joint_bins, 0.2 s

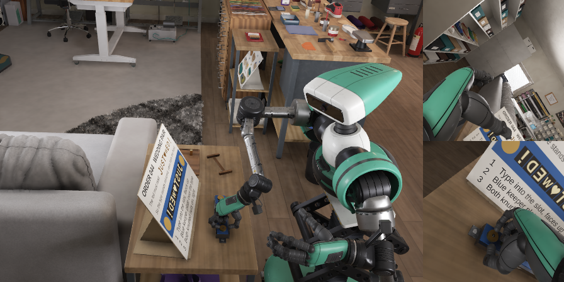R joints 109 5 -107 100 55 -81 107, 489 110 24, 0 1 -100, 100 -7 0, 14, tips 18 28 106, 18 71 109, 6 43 74, -10 41 66, -22 39 59. L joints 2 34 70 128 96 -63 71, 401 448 376, 65 -75 11, -76 -65 1, 96, tips 15 12 123, 21 -106 124, 4 -106 125, -13 -107 122, -28 -104 102. Torso joints 150. Base. Camera 678 1099 1029, -10 -84 -54, -99 9 6

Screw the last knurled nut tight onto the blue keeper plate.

128 134 127 129 124 144 107 37 128 128 128 128 129 127 128 128 128 128 128 128 128 128 128 128 128 128 126 129 128 126 255 128 128 128 128 128 128 128 128 128 128 128 128 128 128 128 128 128 127 128
